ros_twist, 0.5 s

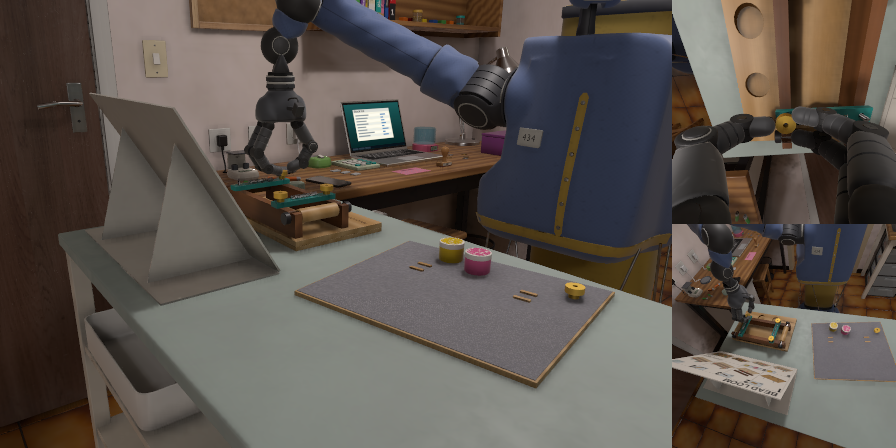R 631 -360 90, 0 0 -100, 98 -18 0, 19, tips 0 -22 158, 15 18 160, -15 20 161. Base. Camera 1281 591 319, -62 -73 -29, -76 64 0

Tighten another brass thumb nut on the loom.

twist: {linear: {x: 0.001, y: -0.001, z: 0.002}, angular: {x: 0.00, y: -0.02, z: 0.50}}
gripper: {position: 0.021}
thumb: {thumb_x: 0.000, thumb_y: 0.000, thumb_z: 0.002}
index: {index_x: 0.000, index_y: 0.002, index_z: 0.000}
middle: {middle_x: 0.000, middle_y: 0.000, middle_z: 0.000}
cmd_vel: {linear: {x: 0.000, y: 0.000}, angular: {z: 0.000}}
